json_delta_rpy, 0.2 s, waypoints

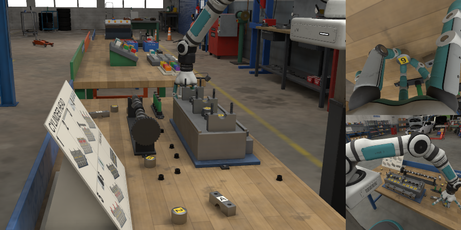R 457 -505 28, 0 0 -100, 95 31 0, 31, tips 0 -23 146, 110 -35 132, 14 19 146, -14 19 146, -111 -36 131. Base. Camera 816 1286 466, -16 -95 -26, -99 16 1

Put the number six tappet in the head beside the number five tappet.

{"arm": {"position": {"x": 0.1, "y": -0.4, "z": 2.6}, "grip": 0.09, "thumb": {"thumb_x": 0.0, "thumb_y": 14.0, "thumb_z": -7.3}, "index": {"index_x": -7.0, "index_y": 2.0, "index_z": 5.0}, "middle": {"middle_x": -7.6, "middle_y": -10.4, "middle_z": -6.5}, "ring": {"ring_x": 7.8, "ring_y": -11.4, "ring_z": -6.7}, "little": {"little_x": 6.0, "little_y": 2.0, "little_z": 5.0}}}
